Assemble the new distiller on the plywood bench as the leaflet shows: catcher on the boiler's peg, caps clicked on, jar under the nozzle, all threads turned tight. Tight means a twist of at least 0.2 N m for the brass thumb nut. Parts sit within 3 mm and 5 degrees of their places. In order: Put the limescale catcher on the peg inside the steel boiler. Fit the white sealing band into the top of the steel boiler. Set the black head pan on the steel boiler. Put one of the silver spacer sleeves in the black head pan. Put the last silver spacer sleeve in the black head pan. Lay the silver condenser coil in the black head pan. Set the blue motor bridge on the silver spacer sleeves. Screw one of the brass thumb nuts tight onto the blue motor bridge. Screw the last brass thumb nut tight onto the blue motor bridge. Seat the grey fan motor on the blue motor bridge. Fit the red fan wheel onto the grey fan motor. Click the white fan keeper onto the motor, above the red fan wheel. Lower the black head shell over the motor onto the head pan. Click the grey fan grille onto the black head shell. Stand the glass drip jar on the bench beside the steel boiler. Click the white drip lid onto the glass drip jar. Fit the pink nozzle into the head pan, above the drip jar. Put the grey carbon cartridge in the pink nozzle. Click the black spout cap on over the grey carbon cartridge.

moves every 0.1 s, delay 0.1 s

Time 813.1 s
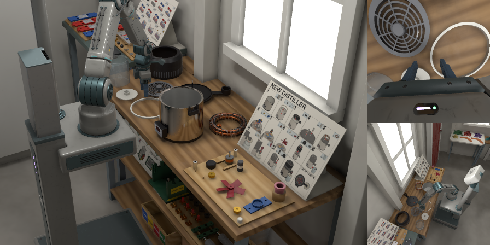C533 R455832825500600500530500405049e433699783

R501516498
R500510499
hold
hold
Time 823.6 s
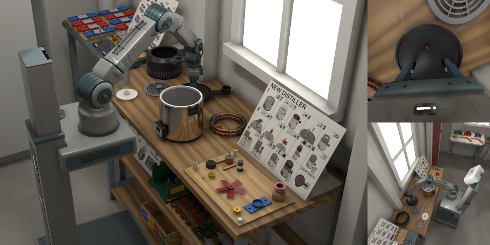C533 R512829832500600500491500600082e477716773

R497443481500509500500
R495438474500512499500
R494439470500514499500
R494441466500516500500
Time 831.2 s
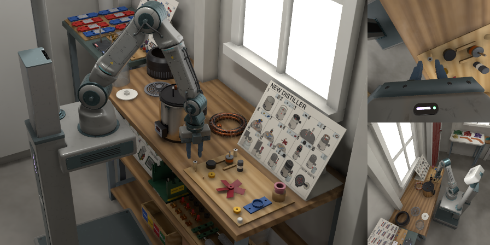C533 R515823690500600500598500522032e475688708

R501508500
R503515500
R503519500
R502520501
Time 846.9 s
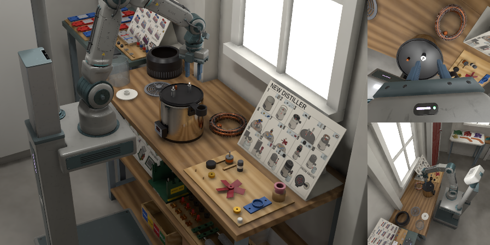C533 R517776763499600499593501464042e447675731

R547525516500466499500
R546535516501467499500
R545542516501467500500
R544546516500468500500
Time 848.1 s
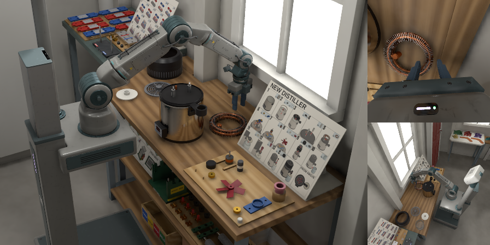C533 R563823780499600500570501572042e496717745

R501506500
hold
hold
hold
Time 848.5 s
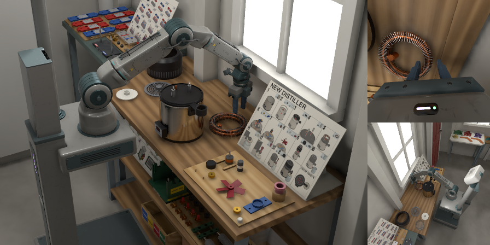C533 R563826780500600500569500572042e498720745

hold
R500508499500501500500
R499517499500502500500
R499522499500502500500
R500521499
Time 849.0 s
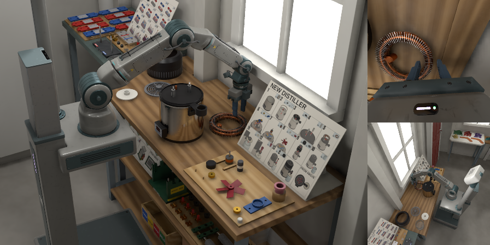C533 R563831780500600500571500571042e499722746

R500519499
R500516500
R500509500
hold
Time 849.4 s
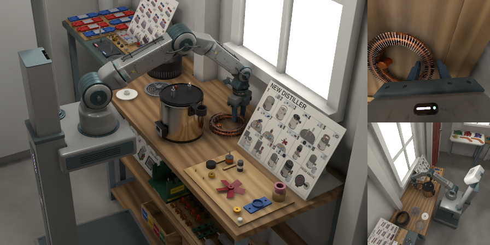C533 R563838780499600500571501571042e501726746

R500500500
hold
R500500500500500500467
hold
hold
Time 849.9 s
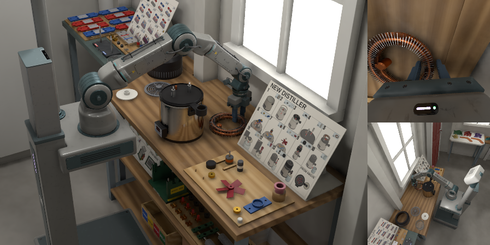C533 R563838780500600500571500571024e501726746

hold
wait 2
R500486500
R500470500
R500450500
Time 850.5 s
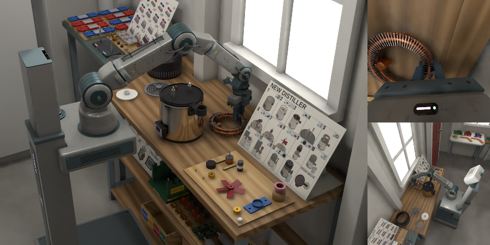C533 R563832780500600500571500571024e499723746

R499440500e482468497
R499433499500501500500
R497431499500502500500
R494429496499505501500
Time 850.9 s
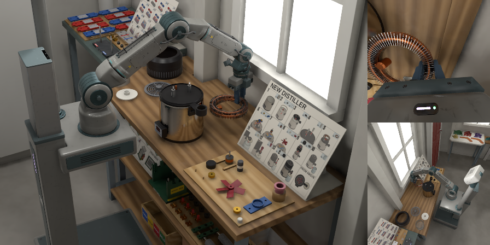C533 R563811780501600501571499570024e494712744

R490433494499509501500
R486434491500512501500
R483434489500514500500
R483435488500514500500
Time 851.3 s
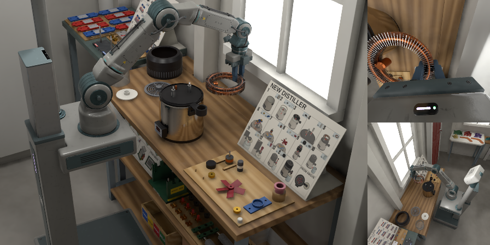C533 R558779776501600501582499558024e481696739

R483436489500515501500
R482441488500516501500
R480452487499518501500
R476478485499521500500
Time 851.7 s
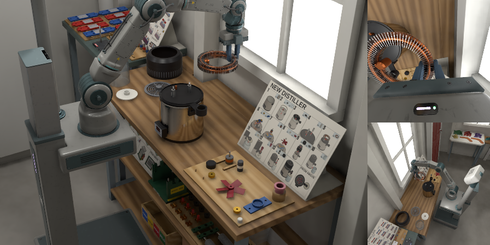C533 R552758772501600501591499541024e473689736

R473506482500524500500
R469531479500527501500
R466541477500529501500
R463537476500531501500
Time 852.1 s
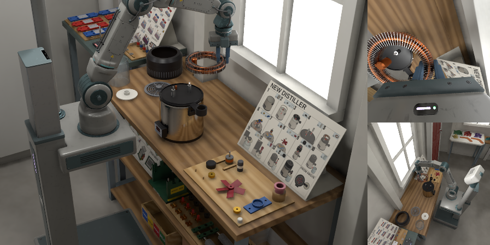C533 R540763764501600500600499506024e462681732

R460524475500533501500
R459510474500535501500
R460503475500534501500
R463503476500532501500
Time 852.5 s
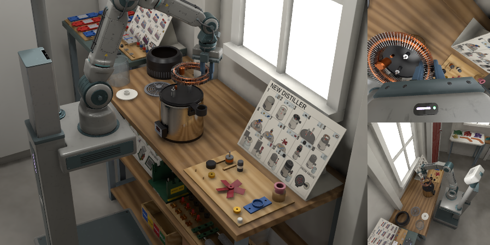C533 R523772752501600500589499454024e447674727

R468508479501528501500
R479515487501518501500
R490518493500509501500
R497514498
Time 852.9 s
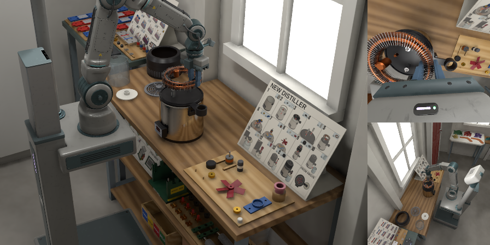C533 R514777746501600500572499431024e441673724

hold
hold
hold
R500499500501500501500
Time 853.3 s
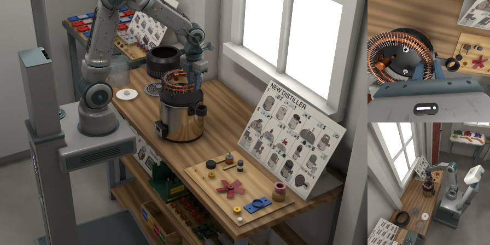C533 R513779746501600499572499430024e442673724

hold
hold
hold
R499509501501500501500
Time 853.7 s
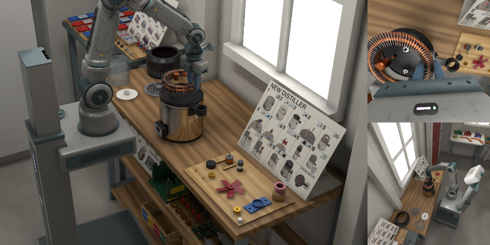C533 R513779746500600500572500430024e442673724

R499518501501499502500
R499519500501499502500
R499514500
R499510500
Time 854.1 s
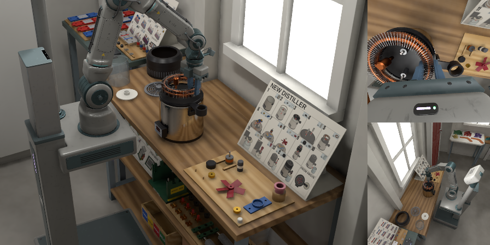C533 R513786746498600501572502431024e446674726

R499510500
R500511500
R499510500
R500506500
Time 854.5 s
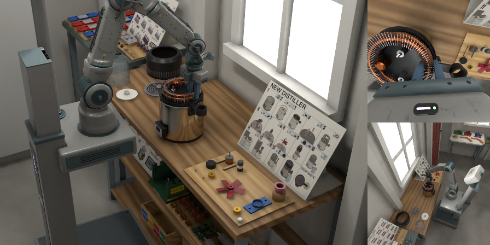C533 R513790746499600501572501431024e449675727

hold
hold
hold
R499500500500500500510
R499500500500500500508
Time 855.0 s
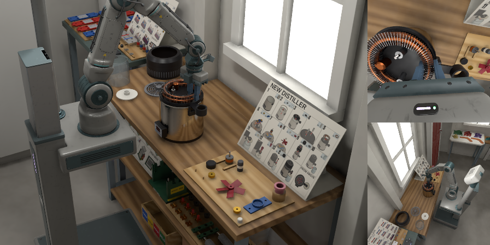C533 R513791746498600501572501431024e449675727

hold
hold
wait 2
R500486500
R501471499
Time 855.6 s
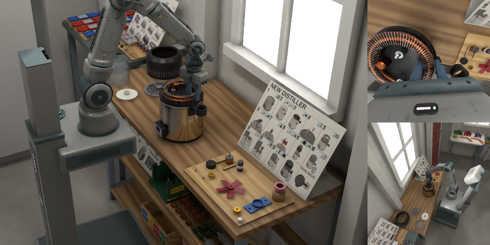C533 R513791746498600501572502431032e448675727

R504464492
R509469482500501500500
R518485465500502501500
R525501451500503501500
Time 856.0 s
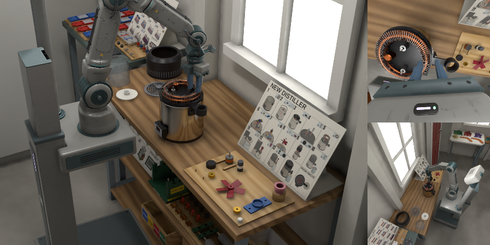C533 R516778741499600501572501431032e444673723

R530511442500503500500
R531513440500503499500
R530516440499503499500
R530520440499503500500
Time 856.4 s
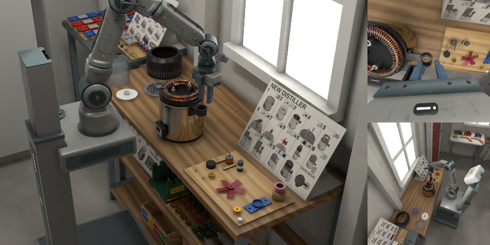C533 R528782718499600501569502427032e456677720

R530525442
R529528442500502499500e541523486
R528529443499503499500e540526483
R529528444499503499500e539528478
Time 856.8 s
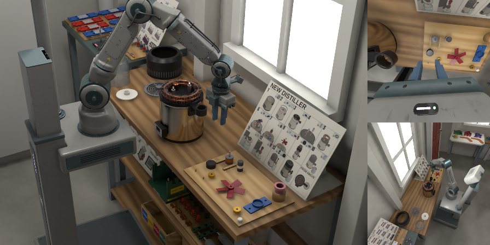C533 R539791697498600501567502426032e469683716

R530528444499503499500
R529528443500503499500
R529528443500503499500
R529528443499503499500
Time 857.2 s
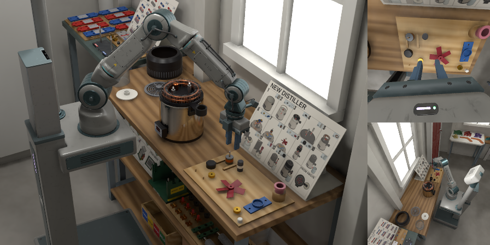C533 R552802674499600501563501423032e485696705

R530528443
R530528444499502499500
R529529446500503499500
R526531452
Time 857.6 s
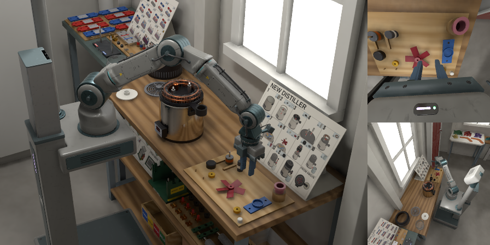C533 R564814651499600500561501421032e497715691

R518530469
R509527485499501499500
R504515497
hold
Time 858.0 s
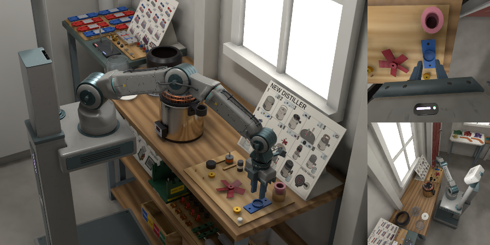C533 R571827636500600500559500419032e503735680

R501500500
hold
hold
R501509502500500500525
R503518503
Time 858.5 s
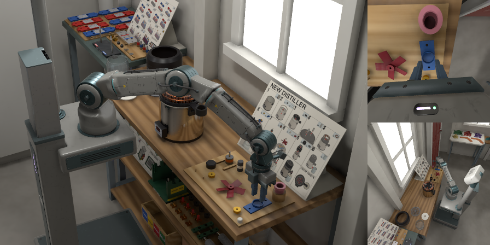C533 R572828636500600500559500419032e503735680

R503522503
R502518501
R500510500
hold
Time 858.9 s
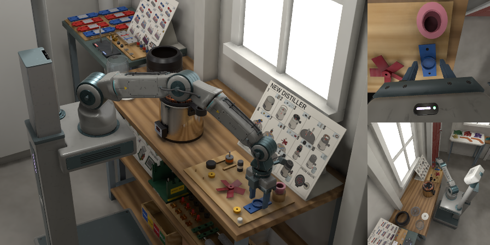C533 R573835637500600500559500419057e504740680

hold
hold
R500500500500500500470
hold
hold
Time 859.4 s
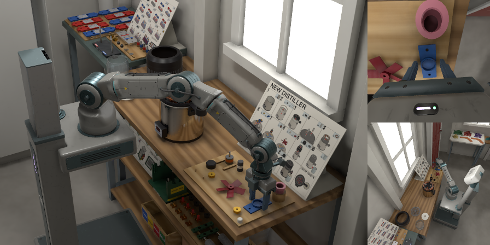C533 R573836637500600500559500419051e505740680

hold
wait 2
R498486503
R496472508
R488461522500501500500
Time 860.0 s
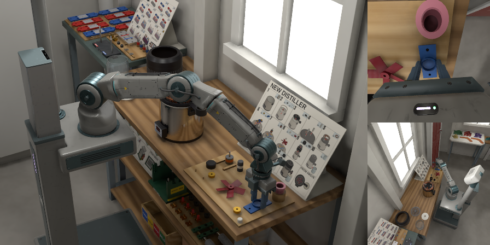C533 R572833638500600500559500419040e504735681

R478461537e488445532
R473462548500501500500
R470465553
R468467554500501501500
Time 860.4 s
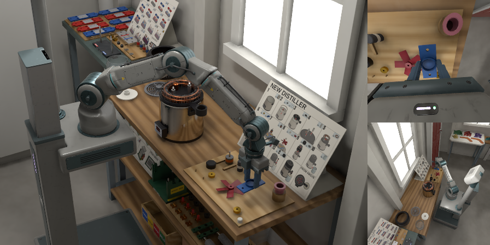C533 R564818653501600500558499418040e496712695

R468467554501502501500
R469467555
R469467555
R469468555500501501500
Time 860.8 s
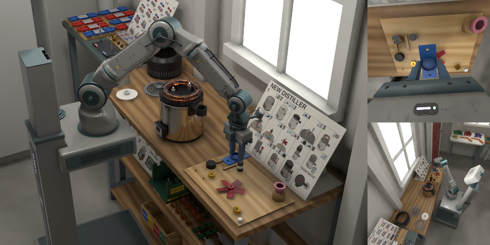C533 R550804675501600500556500417040e482694708

R469468554
R470468554500501500500
R470467554500501500500
R469468555
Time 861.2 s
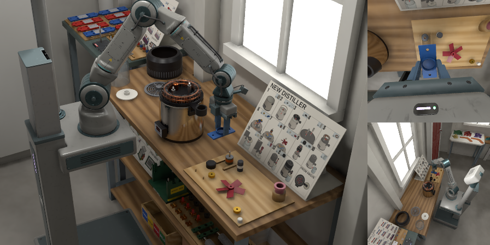C533 R539793694501600500555499417040e469684716

R469470556501501501500
R468473556501502501500
R468476557
R468479559
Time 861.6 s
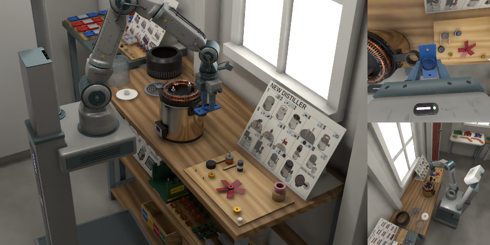C533 R526780716500600500554500416040e450675721

R468481559500501500500
R467481559
R468481557501502500500
R472487551
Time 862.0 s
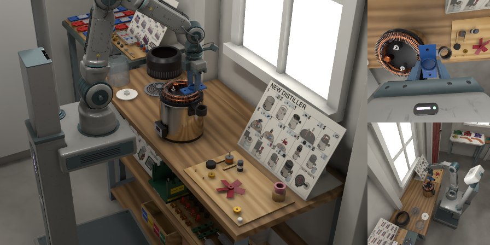C533 R510771743501600500552499415040e433671721

R477496543
R485509528500500501500
R493516513
R498514504
